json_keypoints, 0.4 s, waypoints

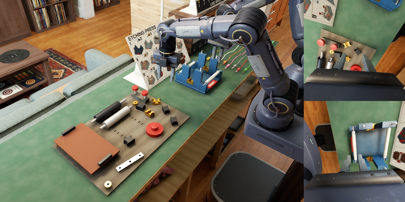R 420 22 177, 0 0 -100, 100 3 0, 22. L 508 337 177, 0 0 -100, -96 -28 0, 50. Base. Camera -19 1066 773, 49 -59 -64, -76 -65 1
{"right": {"points": [420.2, 21.9, 296.6, 399.5, 21.9, 176.6, 441.3, 23.0, 176.6]}, "left": {"points": [508.1, 337.2, 297.1, 474.5, 326.9, 177.1, 541.5, 346.8, 177.0]}, "base": [0.0, 0.0, 0.000]}

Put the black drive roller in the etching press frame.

{"right": {"points": [420.3, 22.5, 296.5, 399.4, 22.3, 176.5, 441.3, 23.4, 176.5]}, "left": {"points": [455.2, 487.9, 296.6, 424.2, 471.2, 176.6, 485.9, 504.2, 176.5]}, "base": [0.0, -0.1, 0.000]}
